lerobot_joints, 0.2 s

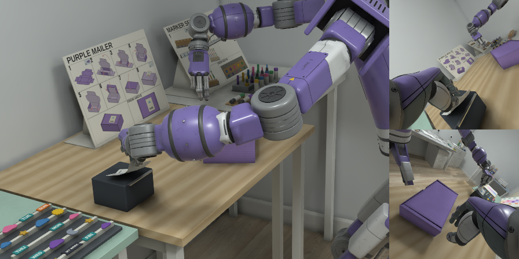R joints 101 34 -80 66 113 -79 -79, 550 -130 918, 1 -3 -100, -27 96 -4, 22, tips 15 29 124, 24 65 125, 6 65 125, -10 41 66. L joints 61 67 -42 65 142 -58 -88, 541 386 909, 29 -37 -88, -55 69 -47, 0, tips 15 -43 122, 23 -52 125, 6 -54 125, -10 -43 56. Torso joints 436. Base. Camera -145 1705 1548, 35 -87 -36, -93 -35 -5
{"right_j1.pos": 101.4, "right_j2.pos": 34.1, "right_j3.pos": -80.4, "right_j4.pos": 65.9, "right_j5.pos": 113.1, "right_j6.pos": -78.6, "right_j7.pos": -79.3, "right_grip.pos": 23, "right_thumb_x.pos": 15.3, "right_thumb_y.pos": 28.7, "right_thumb_z.pos": 124.3, "right_index_x.pos": 23.9, "right_index_y.pos": 65.4, "right_index_z.pos": 125.5, "right_middle_x.pos": 6.1, "right_middle_y.pos": 65.3, "right_middle_z.pos": 125.0, "right_ring_x.pos": -10.1, "right_ring_y.pos": 40.5, "right_ring_z.pos": 65.9, "left_j1.pos": 61.0, "left_j2.pos": 66.5, "left_j3.pos": -42.1, "left_j4.pos": 65.5, "left_j5.pos": 141.6, "left_j6.pos": -57.6, "left_j7.pos": -87.5, "left_grip.pos": 0, "left_thumb_x.pos": 14.6, "left_thumb_y.pos": -42.7, "left_thumb_z.pos": 121.9, "left_index_x.pos": 23.4, "left_index_y.pos": -51.8, "left_index_z.pos": 124.7, "left_middle_x.pos": 5.8, "left_middle_y.pos": -54.3, "left_middle_z.pos": 124.5, "left_ring_x.pos": -9.8, "left_ring_y.pos": -42.8, "left_ring_z.pos": 55.7, "t1.pos": 436.1, "forward.pos": 0.0, "left.pos": 0.0, "turn_left.pos": 0.0}

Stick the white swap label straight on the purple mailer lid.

{"right_j1.pos": 101.3, "right_j2.pos": 34.1, "right_j3.pos": -80.4, "right_j4.pos": 65.9, "right_j5.pos": 113.1, "right_j6.pos": -78.6, "right_j7.pos": -79.4, "right_grip.pos": 23, "right_thumb_x.pos": 15.4, "right_thumb_y.pos": 28.6, "right_thumb_z.pos": 124.4, "right_index_x.pos": 23.9, "right_index_y.pos": 65.2, "right_index_z.pos": 125.6, "right_middle_x.pos": 6.1, "right_middle_y.pos": 65.5, "right_middle_z.pos": 125.0, "right_ring_x.pos": -10.1, "right_ring_y.pos": 40.5, "right_ring_z.pos": 66.0, "left_j1.pos": 62.7, "left_j2.pos": 67.9, "left_j3.pos": -41.9, "left_j4.pos": 68.0, "left_j5.pos": 140.2, "left_j6.pos": -57.4, "left_j7.pos": -83.8, "left_grip.pos": 0, "left_thumb_x.pos": 17.7, "left_thumb_y.pos": -56.7, "left_thumb_z.pos": 115.9, "left_index_x.pos": 21.3, "left_index_y.pos": -43.2, "left_index_z.pos": 120.6, "left_middle_x.pos": 5.8, "left_middle_y.pos": -46.3, "left_middle_z.pos": 121.5, "left_ring_x.pos": -9.8, "left_ring_y.pos": -42.9, "left_ring_z.pos": 55.6, "t1.pos": 436.1, "forward.pos": 0.1, "left.pos": -0.2, "turn_left.pos": 0.0}
